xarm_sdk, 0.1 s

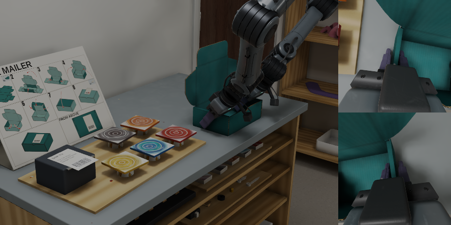R 395 88 868, 61 0 -79, 0 -100 0, 23. L 394 299 868, 61 0 -79, 1 -100 0, 23. Base. Camera -554 1672 1548, 59 -72 -36, -77 -63 1
right.set_servo_cartesian([394.9, 87.8, 867.7, 179.9, -37.5, 0.3])
right.set_gripper_position(212)
left.set_servo_cartesian([393.7, 298.6, 867.7, 179.7, -37.6, 0.5])
left.set_gripper_position(208)
base.move(0.0, 0.0, 0.0)

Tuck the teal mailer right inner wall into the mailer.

right.set_servo_cartesian([394.3, 85.8, 866.1, 179.8, -38.2, 0.3])
right.set_gripper_position(238)
left.set_servo_cartesian([394.0, 296.9, 866.5, 180.1, -38.0, 0.1])
left.set_gripper_position(253)
base.move(0.1, -0.1, 0.0)
